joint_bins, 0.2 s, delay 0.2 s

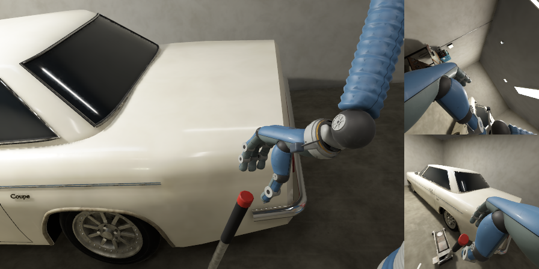R joints 133 -9 11 86 121 71 -18, 762 -346 1122, 34 -29 -90, -32 -93 18, 90, tips 26 16 198, 37 133 200, 7 133 200, -22 134 194. L joints 115 44 39 101 96 -46 -83, 763 100 1299, 2 -99 16, -99 -4 -11, 154, tips 26 17 196, 37 -167 199, 7 -168 200, -22 -169 194. Torso joints 335. Camera 1240 194 1733, -44 -72 -53, -79 59 -15

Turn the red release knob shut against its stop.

136 128 129 139 124 120 137 151 128 128 128 128 128 128 128 128 128 128 128 128 128 128 128 127 128 128 128 255 128 128 128 128 128 128 128 128 128 128 128 128 128
